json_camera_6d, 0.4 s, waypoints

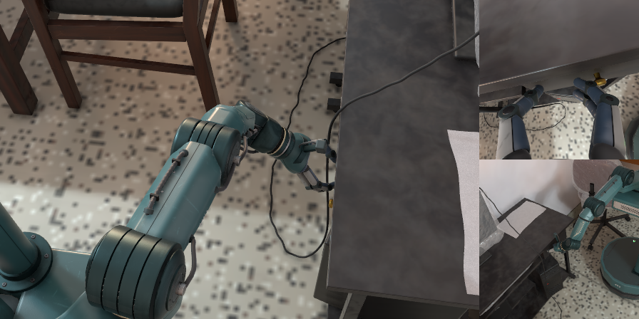R 183 25 1248, 77 40 49, -25 90 -34, 42, tips 0 -29 123, 10 27 123, -10 27 123. Camera 1138, -3 -52 -85
{"arm": {"position": [0.183, 0.025, 1.248], "rotation": [0.587, -0.141, -0.797, -0.251, 0.904, -0.345], "gripper": 0.042, "thumb": [0.000, -0.029, 0.123], "index": [0.010, 0.027, 0.123], "middle": [-0.010, 0.027, 0.123]}}

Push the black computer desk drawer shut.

{"arm": {"position": [0.126, -0.007, 1.208], "rotation": [0.587, -0.141, -0.797, -0.252, 0.904, -0.345], "gripper": 0.065, "thumb": [0.000, -0.041, 0.123], "index": [0.010, 0.040, 0.123], "middle": [-0.010, 0.040, 0.123]}}
